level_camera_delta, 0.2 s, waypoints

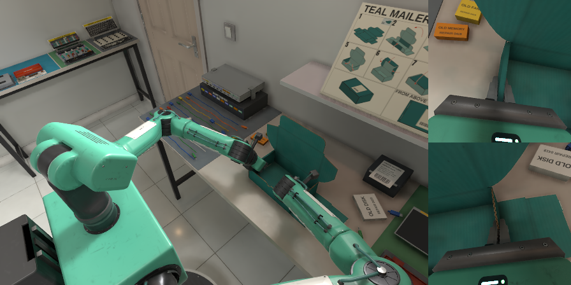R 263 874 572, 48 80 35, 60 0 -80, 3. L 123 870 748, 47 81 35, 60 0 -80, 9. Base. Camera 895, -7 69 72, 99 10 0

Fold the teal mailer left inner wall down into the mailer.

R501509500500500499497 L500524500499500501498 B500500500
